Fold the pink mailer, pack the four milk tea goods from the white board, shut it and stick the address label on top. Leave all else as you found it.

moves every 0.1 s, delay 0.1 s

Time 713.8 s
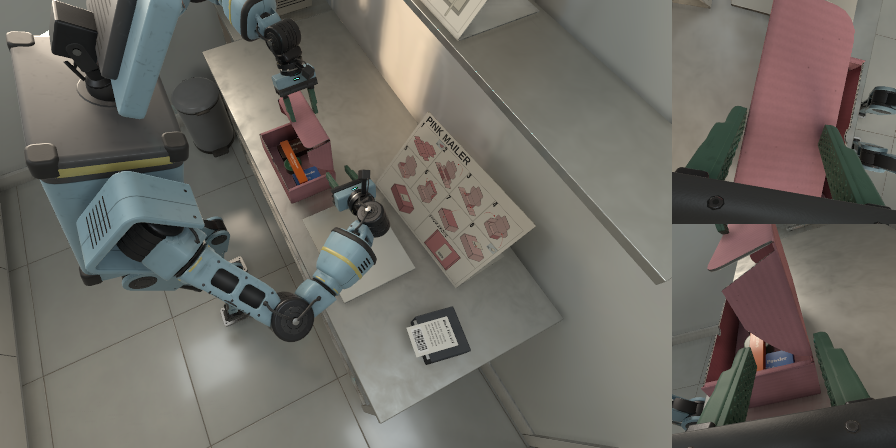C564 R505723397459537583590501544047e478706290 L479713435519591462410500456060e410651503

R494501486485499493500 L477525490502500495500e492501506
R495501485485499492500 L479526491504500492500
R496501485485500492500 L481527492506500489500
R495501486485500493500 L483527492506500489500
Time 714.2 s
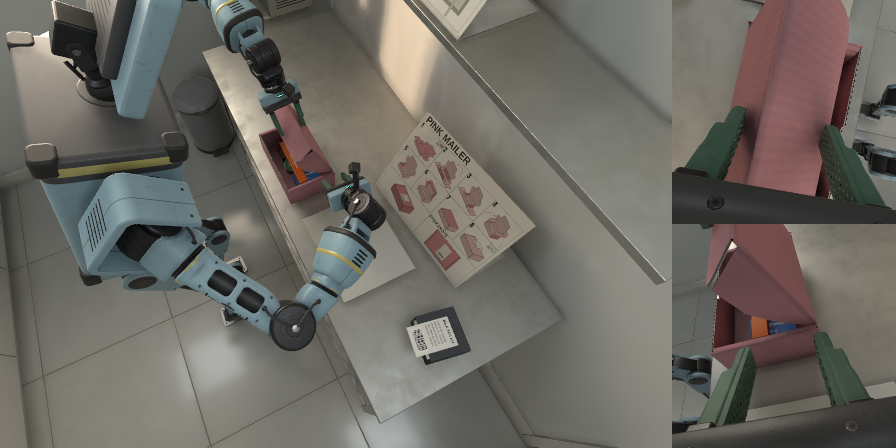C564 R502723391465559572590500544047e481698285 L471722431531589468412515456063e406651506

R495501486486500494500 L484531493506500491500
R498501492491500496500 L484539493506501494500
R501500502501500501500 L502501501500500501500
R503499505
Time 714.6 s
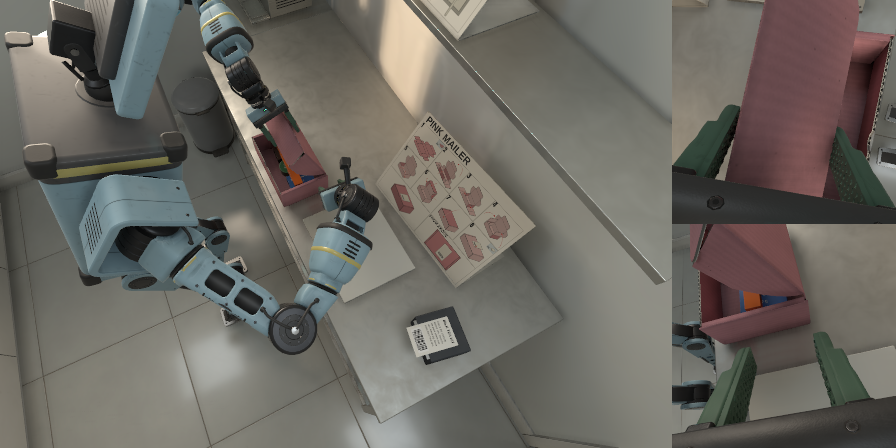C564 R501724387469570564590500543047e482695283 L467727429543586473414530458069e406654506

hold
hold
hold
L501498500499500500490
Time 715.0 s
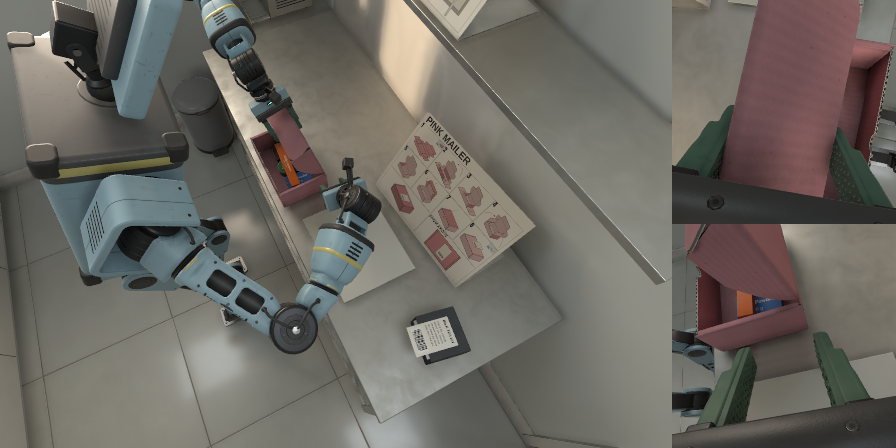C564 R501724388468568566590500543047e481696284 L469723430539587471414524456067e406651506

R498502500501500500500
R483509504506500502500
R466517508512499505500 L500499500
R459522510514499507500
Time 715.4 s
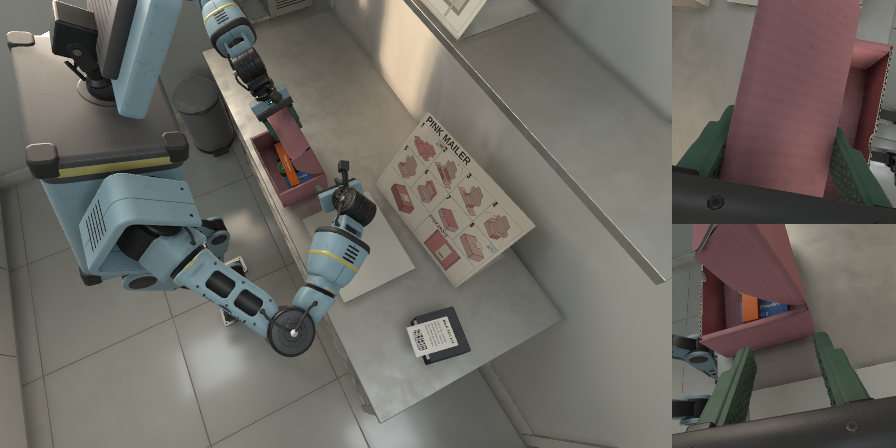C564 R496726389466563570590500544047e480697282 L470723430539587470413523456067e406651506

R458522510515500508500
R458522510515500508500 L500500500500500499500
R461521511514499506500
R469518516509499504500
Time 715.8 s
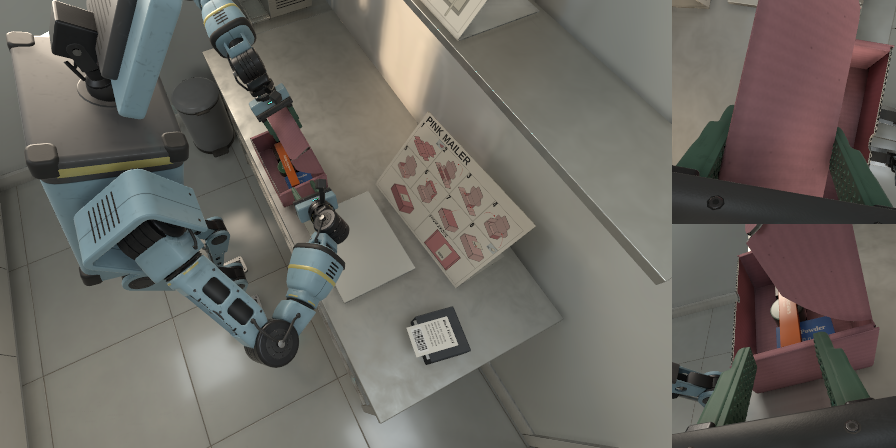C564 R476737394459539583589499545047e467710278 L469723430539587471413524456067e406651506

R479516519504500503500
R489516514
R496516506
R499513501500500500500
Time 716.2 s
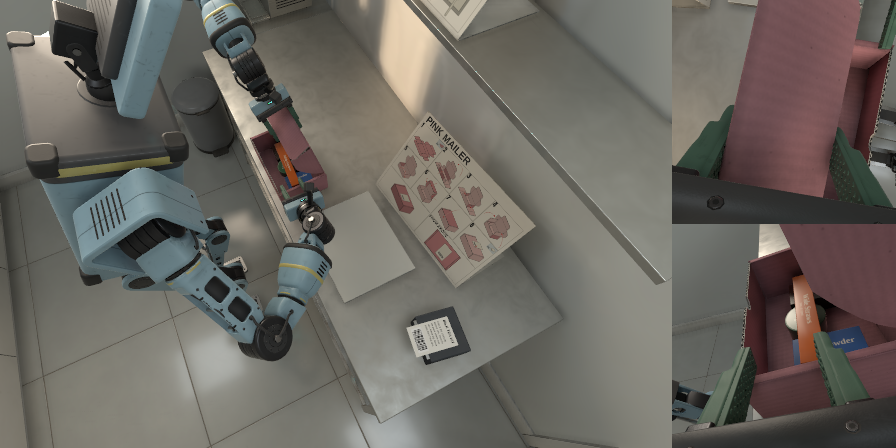C564 R470743401458534584589500545047e464716282 L470723430539587471414524456067e406651506

R500513499
hold
R499511498
hold
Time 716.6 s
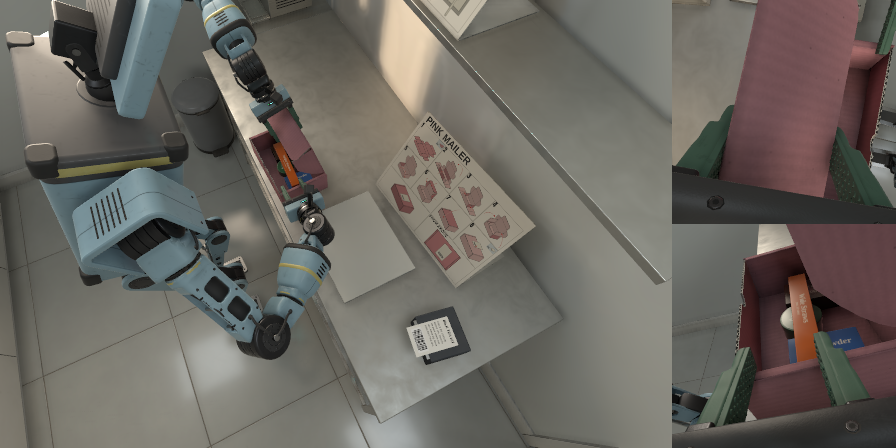C564 R470744401458532585589497545048e463718283 L470723430539587471414523454067e406651506

R498510497
L500500500500500500500
hold
hold
hold
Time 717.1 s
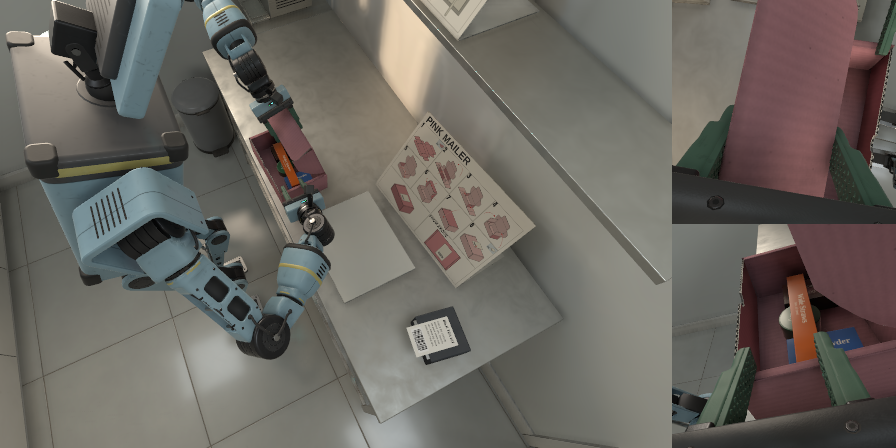C564 R470744401458532585589497545048e463718283 L470724431539587471414523454067e406652506

L500499500500500500517
hold
hold
hold
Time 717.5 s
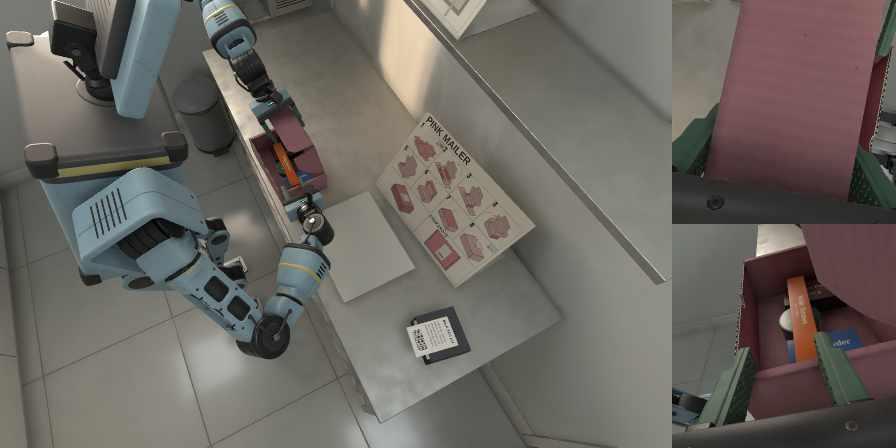C564 R470744401458532585589497545048e463718283 L470723431539587471414523454084e406651506

hold
L503492501500502499500
L506481503500502498500
L506471506
L504466507
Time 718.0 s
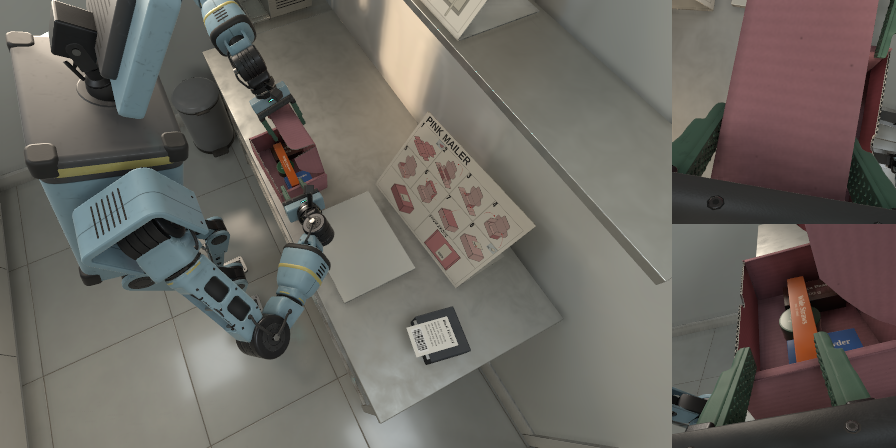C564 R470744401458532585589497545048e463718283 L471718431540587470414524456084e404648507

L502463511e486479503
L498461516
L493470525495501499500
L488485534488502497500
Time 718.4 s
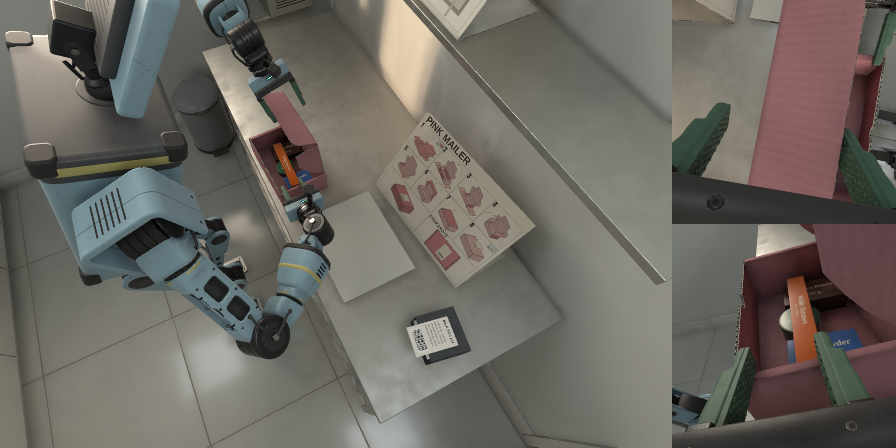C564 R470744401458532585589497545048e463718283 L471701437540586469414524456084e394642511

L485497540484503495500
L485502541483503495500
L486504539482503495500
L487506537482504495500
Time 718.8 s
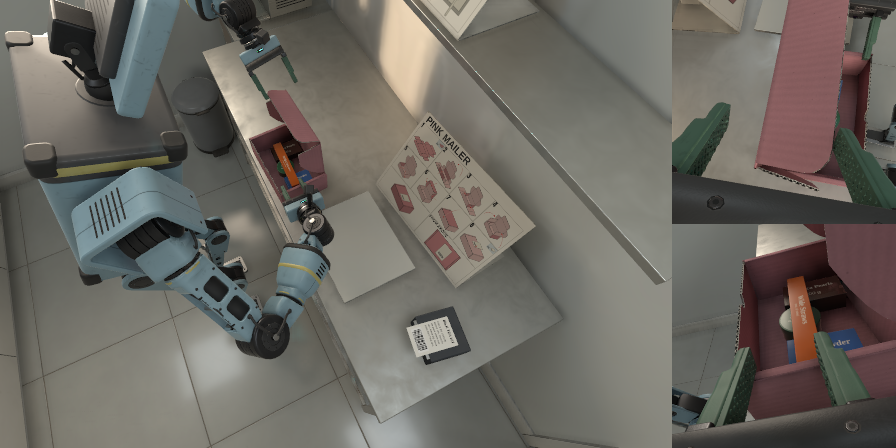C564 R470744401459532585590497545048e463718283 L464700454544574448413519454084e370656519

L489512534482504495500
L492519528482503495500
L496527520483503495500
L500534515483503495500e501523499
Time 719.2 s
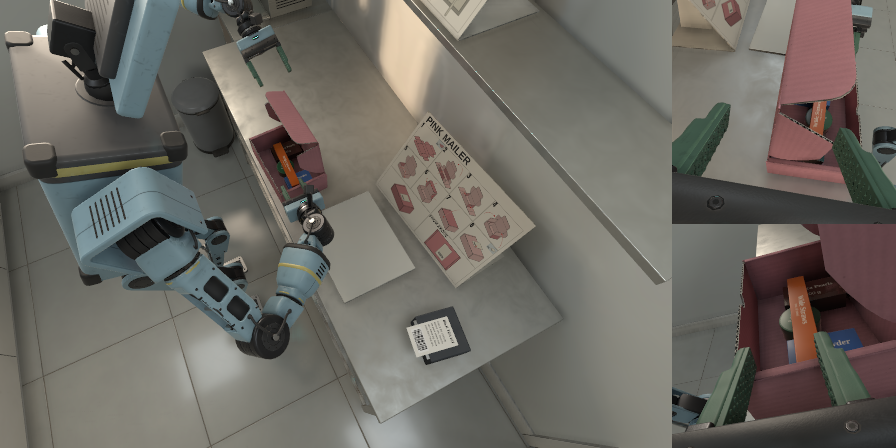C564 R470744401459532585590497545048e463718283 L459707468546553428412512453084e360667520

L502539512482503494500
L502540511482503494500
L501528507488502496500
L501511502
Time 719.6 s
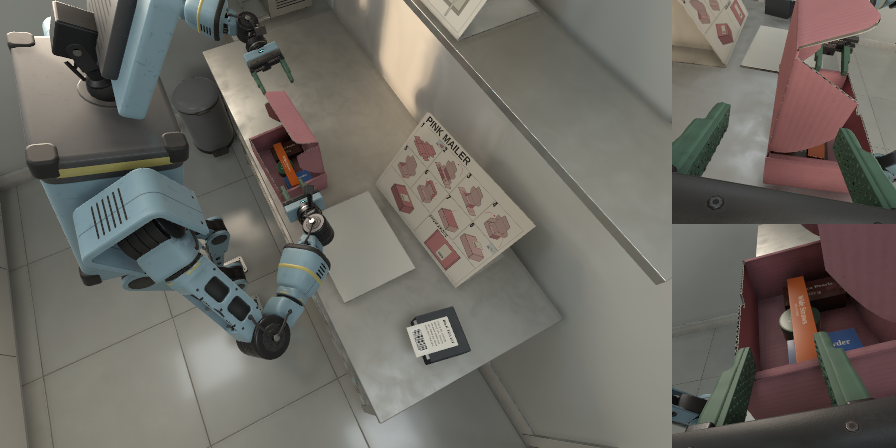C564 R470744401459532585590497545048e463718283 L460721473545531417411507455084e363677519

L501501499
L501500499500500500500
hold
L500500500500500500464
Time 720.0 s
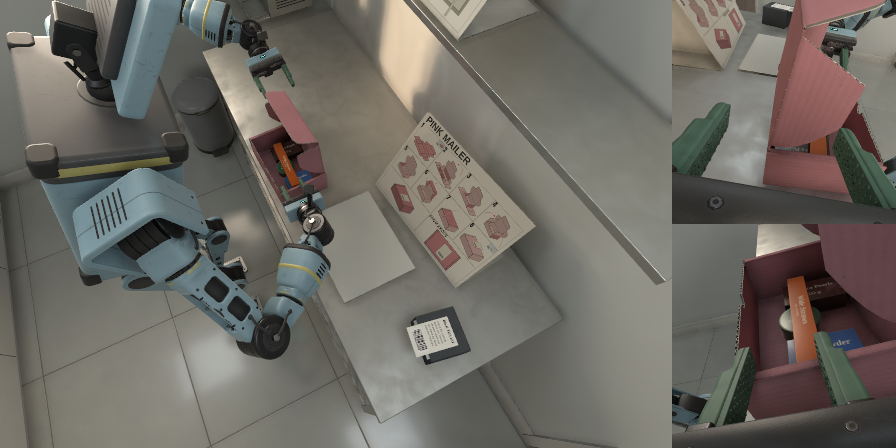C564 R470744401459532585589497545048e463718283 L460724474545527415411507455084e364680518

L500500496
L499500492501499499500
L498500489
L498501489501498499500
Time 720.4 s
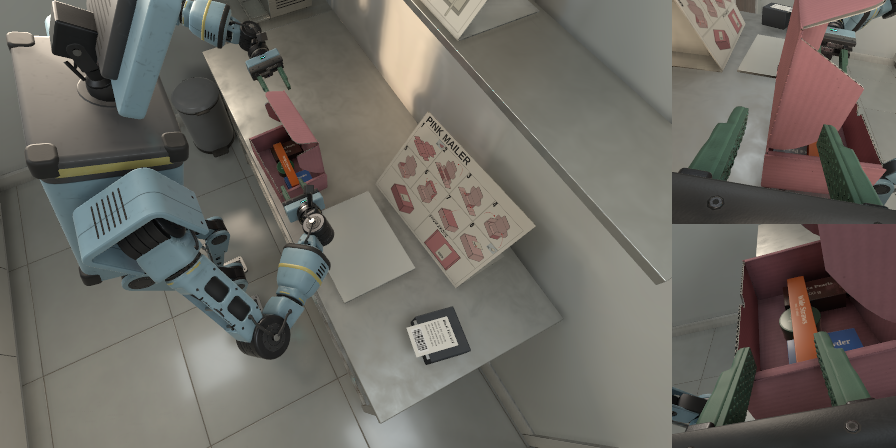C564 R470744401459532585589497545048e463718283 L459724471546527416412508454048e363680518

L501501488501498499500
L503500485500499499500
L507500482500500499500
L510500479
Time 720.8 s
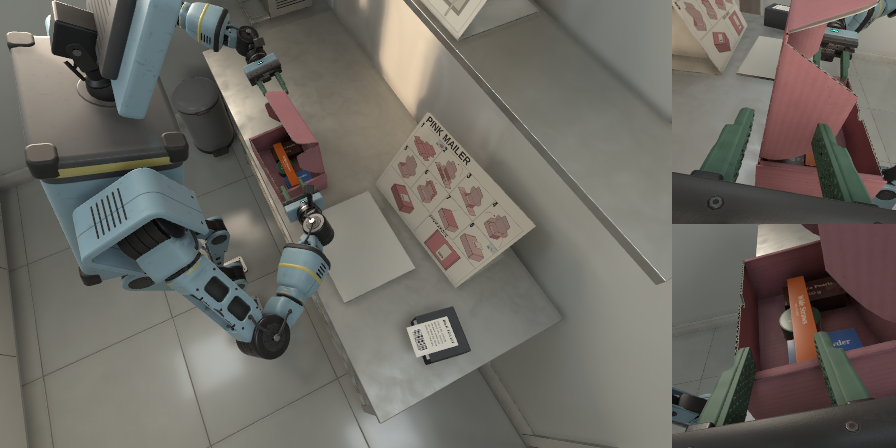C564 R470744401459532585589497545048e463718283 L460724465548527417413510452048e363681518

L512500478
L511500478e514500499
L510500478
L510500479
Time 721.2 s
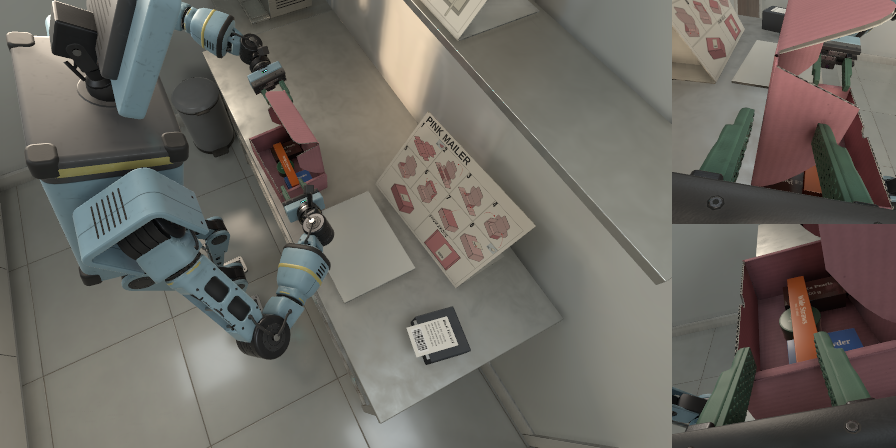C564 R470744401459532585589497545048e463718283 L464724457548527417412510453048e367681518

L507501485
L503501494
hold
hold
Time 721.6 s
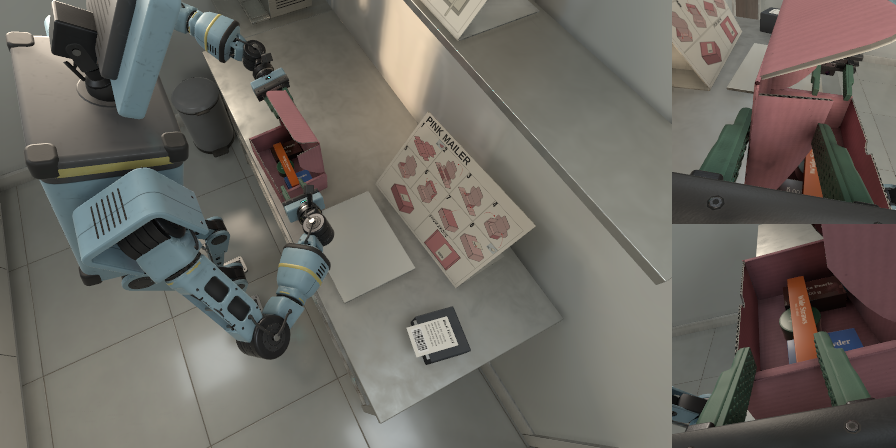C564 R470744401458532585589497545048e463718283 L466724451548527417413510453048e371682517

L501500500
hold
L502500499
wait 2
L501500500500500500460
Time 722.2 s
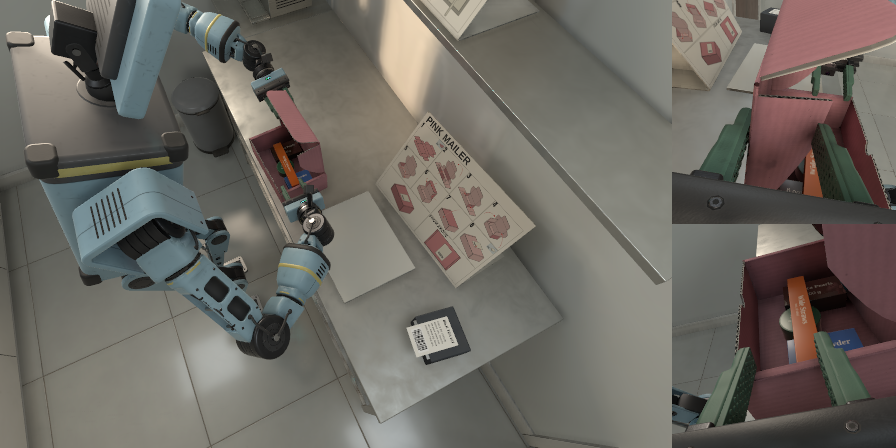C564 R470744401458532585589497545048e463718283 L467724451548527417413510453048e371682517

L501500500500500500460
L501500500500499500490
L501501499500499500468
hold
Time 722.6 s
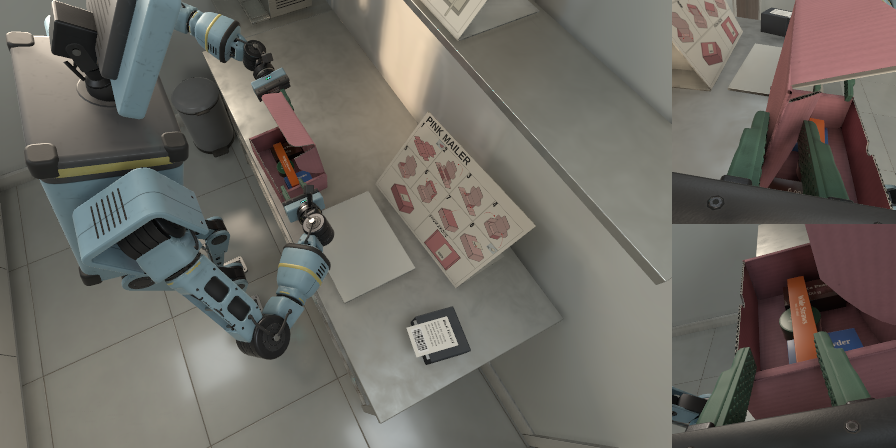C564 R470744401458532585589497545048e463718283 L467724451549527417413510452025e371682517

hold
L500500499
hold
hold
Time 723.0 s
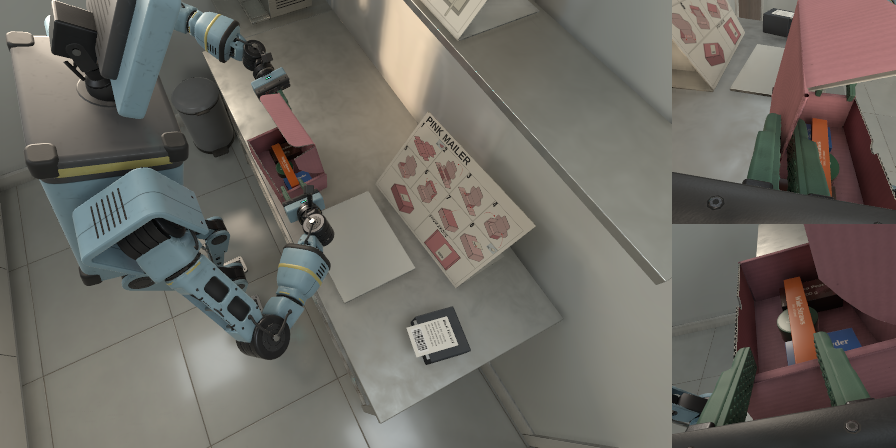C564 R470744401458532585589497545048e463718283 L467724451549527417413511452007e371682517

L502501499
L505501501
L508500502
L510500503
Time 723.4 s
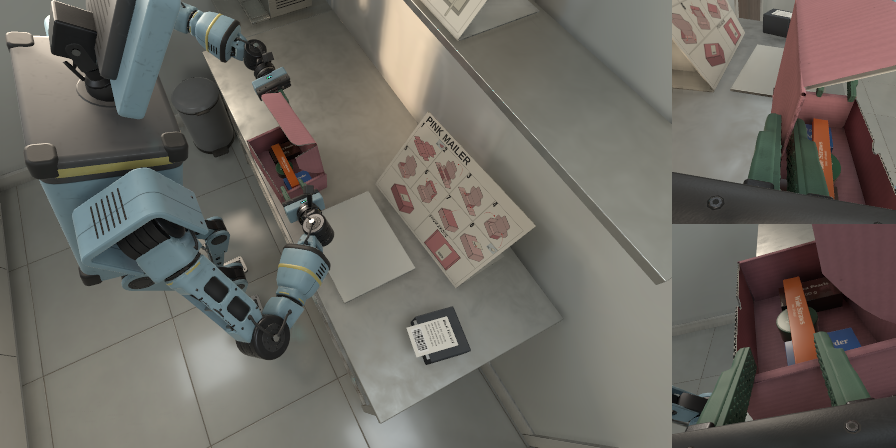C564 R470744401459532585589497545048e463718283 L468724452549527417413511452007e372682517

L508500503
hold
hold
L500501499501499500540
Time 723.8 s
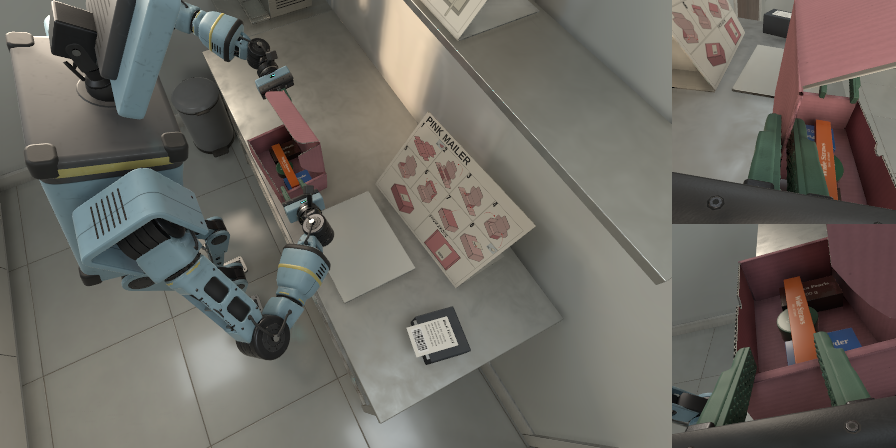C564 R470744401459532585589497545048e463718283 L470724452548527416412509453007e374683517

L497501498500498501540
L495501498499497501540
L493501500499497501529
L488501510
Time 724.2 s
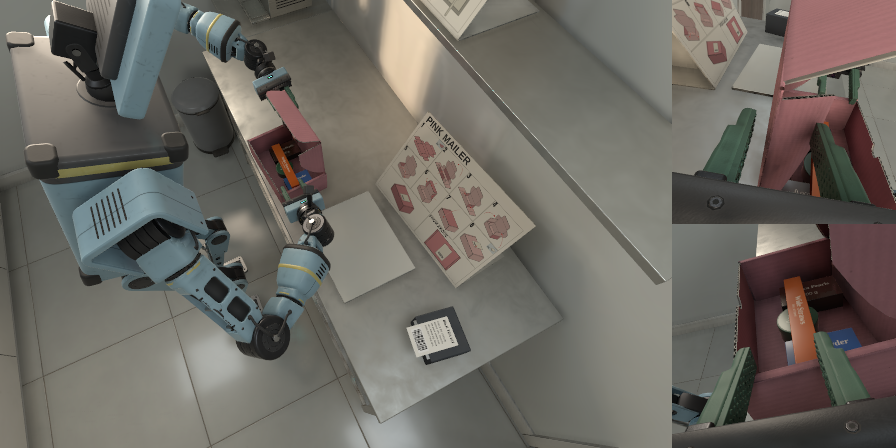C564 R470744401459532585589497545048e463718283 L467724452550527418414508450059e371682517

L483501521
L479500528
L479498529501500501500
L481488527504500503500
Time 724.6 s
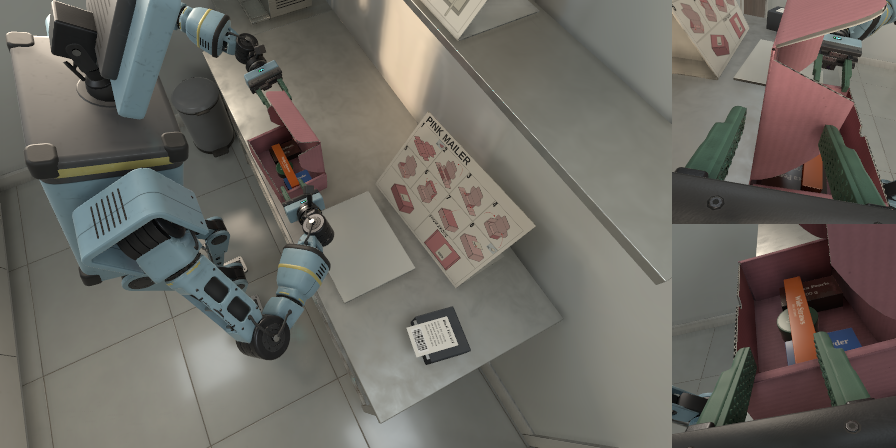C564 R470744401459532585589497545048e463718283 L459723463551528418414507449060e360680518

L485476521507500505500
L490464511510500507500
L496457501513500509500e492468503
L500457494515500511500
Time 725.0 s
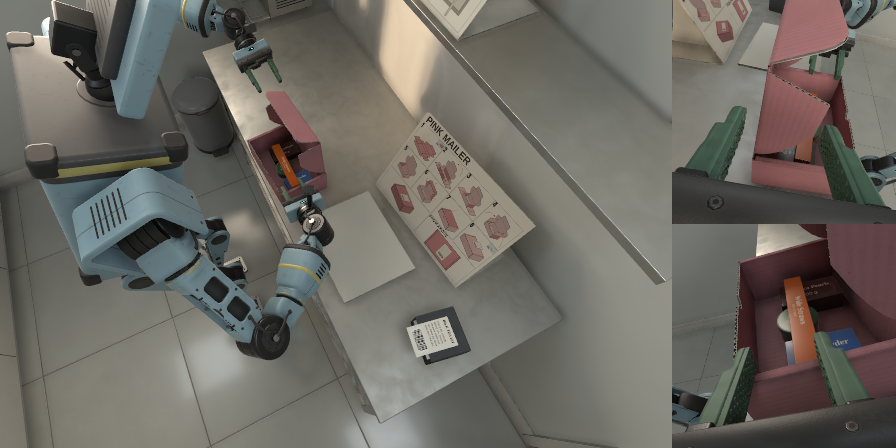C564 R470744401459532585589497545048e463718283 L454709468547544424414506450060e354668520

L504461489515499511500
L512474479514499511500
L519487470514499511500
L523496465514499511500
